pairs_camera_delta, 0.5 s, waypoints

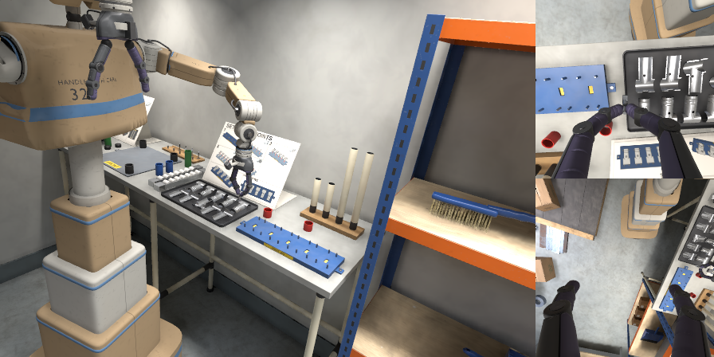R -311 -190 717, -11 91 39, 39 -32 86, 126, tips 0 -74 146, 0 74 147. L -102 51 1263, -11 91 39, -79 -32 53, 1, tips 0 9 145, 0 -9 146. Base. Camera 670, 10 -92 -39

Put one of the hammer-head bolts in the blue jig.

R: position x=-1 y=+0 z=-1 rotation rx=+0.0 ry=+0.0 rz=-0.1 | L: position x=+0 y=+0 z=-1 rotation rx=-0.1 ry=+0.0 rz=-0.1 grip=-1 thumb thumb_x=+0 thumb_y=-6 thumb_z=-2 index index_x=+0 index_y=+9 index_z=-4 | base forward=+61 left=-14 turn_left=+0.0
